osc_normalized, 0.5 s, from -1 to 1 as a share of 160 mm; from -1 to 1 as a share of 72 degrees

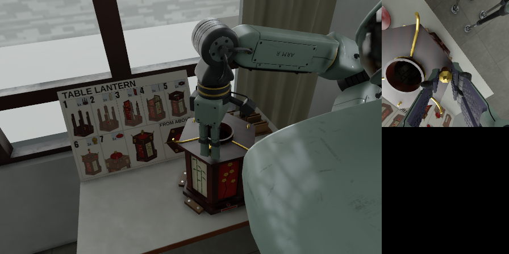R 477 109 247, 1 0 -100, -78 63 0, 22. Base. Camera 62 263 653, 76 -19 -62, -28 -96 -4

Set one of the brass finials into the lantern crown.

[-0.001, -0.002, -0.055, -0.003, 0.003, -0.080, 0.71, 0.000, 0.000, 0.000]
